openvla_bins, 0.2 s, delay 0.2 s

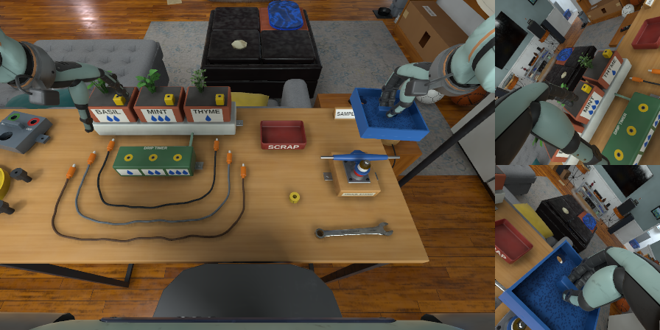R 271 -108 435, 0 54 84, 1 -84 54, 7, tips 13 29 104, 20 49 105, 5 48 105. L -271 -108 436, 0 54 84, -32 80 -51, 81, tips 13 10 103, 20 -89 104, 5 -89 105. Base. Head 0 54. Camera 539, 0 -54 -84

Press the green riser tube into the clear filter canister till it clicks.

127 128 127 128 128 128 0 128 128 128 128 128 128 128 128 128 127 128 128 128 128 128 255 128 128 128 128 128 128 128 128 128 122 153 128 128 128
